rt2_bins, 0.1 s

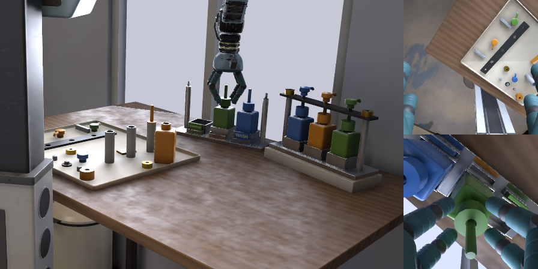R 549 -412 126, 0 0 -100, -24 97 0, 28, tips 18 -23 131, 19 22 131, -19 22 131, -19 -22 131. L 472 144 453, 0 0 -100, 0 -100 0, 112, tips 19 66 131, 19 -66 131, -19 -66 131, -19 66 131. Base. Camera -1075 -464 478, 96 7 -28, 9 -99 6

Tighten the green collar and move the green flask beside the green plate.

0 128 128 128 128 128 171 190 128 128 128 128 128 128 128 128 128 128 128 128 128 128 128 128 128 128 0 128 128 128 128 128 128 128 128 128 128 128 128 128 128 128
